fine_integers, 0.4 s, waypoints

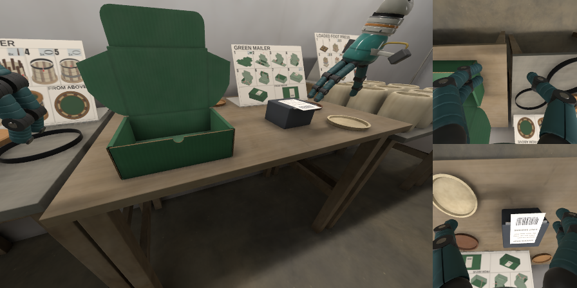R 524 -477 893, 20 5 -98, -12 99 2, 126, tips 0 -87 138, 12 87 138, -12 88 138. L 401 202 922, 14 0 -99, 0 100 0, 75, tips 0 47 146, 12 -46 147, -12 -46 147. Base. Head -15 31. Camera 190 -23 992, 83 -22 -52, -26 -97 0
52402,-47719,89346,-1693,29349,517,12610,0,-8724,13762,1151,8722,13785,-1152,8751,13776,40139,20227,92171,-5,30023,-33,7549,0,4675,14557,1152,-4576,14672,-1151,-4592,14658,0,0,0,-2631,5422

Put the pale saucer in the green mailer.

53500,-60550,86026,-884,30059,132,12610,0,-8693,13827,1151,8691,13832,-1151,8654,13897,40100,20227,92150,-8,30033,-24,7511,0,4689,14561,1152,-4602,14699,-1152,-4582,14665,-3,-2,1,-2607,5416
